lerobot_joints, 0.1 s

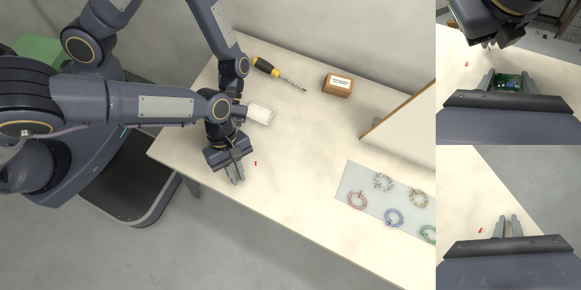R joints -44 66 -6 69 128 -59 102, 572 80 28, 48 -31 -82, -54 -84 0, 14. L joints 22 40 1 105 58 50 39, 489 150 15, 26 -83 -49, -95 -30 0, 59. Torso joints 419. Camera 612 -83 649, -19 33 -92, 88 47 -2
{"right_j1.pos": -44.0, "right_j2.pos": 65.8, "right_j3.pos": -6.5, "right_j4.pos": 69.5, "right_j5.pos": 128.0, "right_j6.pos": -59.2, "right_j7.pos": 101.9, "right_grip.pos": 12, "left_j1.pos": 21.5, "left_j2.pos": 39.7, "left_j3.pos": 1.2, "left_j4.pos": 105.4, "left_j5.pos": 58.0, "left_j6.pos": 50.2, "left_j7.pos": 38.8, "left_grip.pos": 53, "t1.pos": 419.4}

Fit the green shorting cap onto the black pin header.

{"right_j1.pos": -43.9, "right_j2.pos": 66.5, "right_j3.pos": -6.6, "right_j4.pos": 69.4, "right_j5.pos": 127.8, "right_j6.pos": -58.7, "right_j7.pos": 102.5, "right_grip.pos": 12, "left_j1.pos": 21.5, "left_j2.pos": 39.8, "left_j3.pos": 1.1, "left_j4.pos": 105.5, "left_j5.pos": 57.9, "left_j6.pos": 49.9, "left_j7.pos": 38.7, "left_grip.pos": 44, "t1.pos": 419.2}
